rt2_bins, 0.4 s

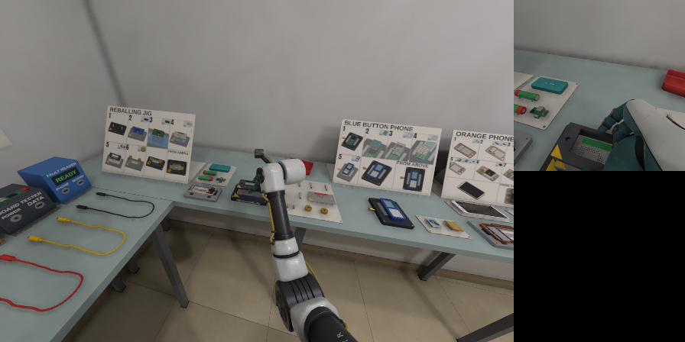R 687 -206 51, 28 50 -82, 88 -48 1, 34, tips 17 13 125, 15 80 125, 7 45 63, -11 43 56, -22 42 51. Base. Camera 171 -32 461, 80 -29 -53, -31 -95 5

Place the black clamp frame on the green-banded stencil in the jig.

0 128 129 122 129 125 132 204 128 128 128 128 128 128 128 128 128 128 128 128 128 128 128 128 128 128
